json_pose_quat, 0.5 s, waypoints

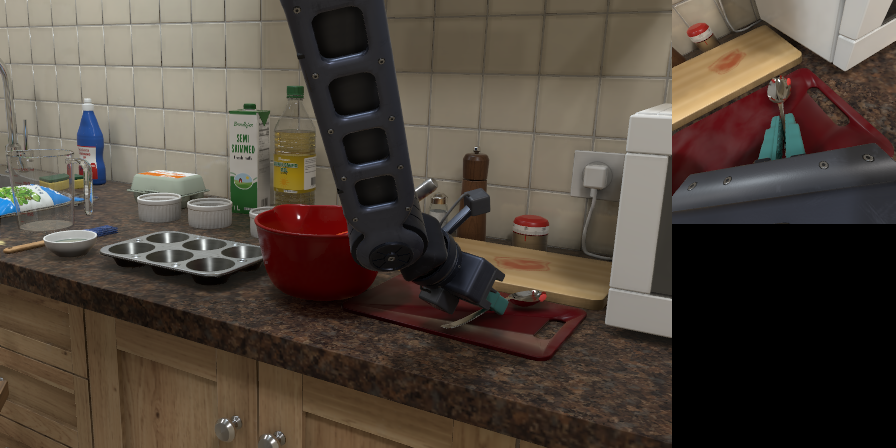R 909 181 26, 77 31 -56, 37 -93 0, 6. Camera 518 -539 311, 24 94 -23, 97 -24 2
{"arm": {"position": [0.909, 0.181, 0.026], "rotation": [0.090, -0.866, -0.167, -0.463], "gripper": 0.006}}

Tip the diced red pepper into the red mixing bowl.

{"arm": {"gripper": 0.000}}
